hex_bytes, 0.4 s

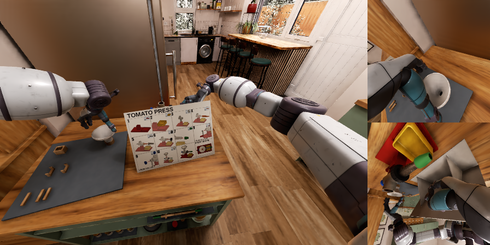R -23 363 585, -86 -26 -44, -2 88 -48, 0, tips 44 96 117, 40 136 150, 8 50 80. L -448 453 483, 0 100 0, 97 0 -25, 119, tips 21 22 147, 30 -138 149, 5 -139 150. Base. Head -10 41. Camera 591, 0 65 76, 100 0 0

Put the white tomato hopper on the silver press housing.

800800800800800800FFF80080080080080080080080080080580B96F800800800000800800800800800800800800800800800800800800
